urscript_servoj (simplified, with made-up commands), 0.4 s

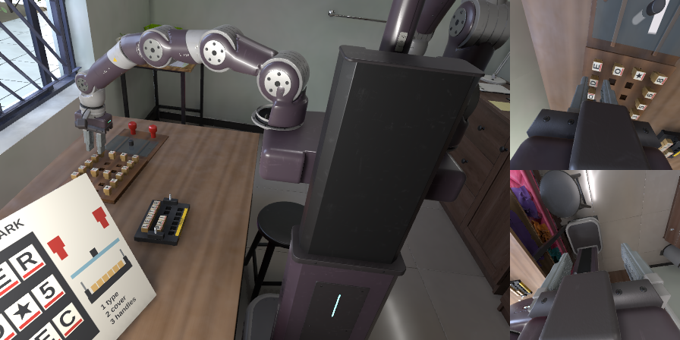R joints -5 -5 22 129 0 34 4, 307 -167 279, 0 0 -100, 0 -100 0, 94. L joints 76 76 10 42 0 47 -80, 199 747 63, 2 10 -99, -8 -99 -10, 26. Torso joints 786. Base. Camera -739 223 661, 84 1 -54, 8 -99 10
right: servoj([-0.0796, -0.0820, 0.3868, 2.2473, 0.0022, 0.5897, 0.0776])
right: rq_move(0)
left: servoj([1.3240, 1.3267, 0.1715, 0.7260, -0.0083, 0.8152, -1.3997])
left: rq_move(184)
set_torso([0.786])
set_base([0.000, 0.000, 0.0000])

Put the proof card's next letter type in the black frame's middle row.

right: servoj([-0.0803, -0.0819, 0.3868, 2.2472, 0.0015, 0.5899, 0.0788])
left: servoj([1.3238, 1.3345, 0.1720, 0.7213, -0.0071, 0.8088, -1.4006])
